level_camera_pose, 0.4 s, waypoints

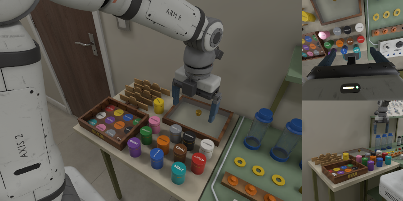R 107 376 419, 0 100 0, 75 0 -66, 110. Base. Camera 627, -3 63 78, 100 5 0
R527594355500600500575500434110 B500500500

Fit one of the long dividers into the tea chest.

B521497533
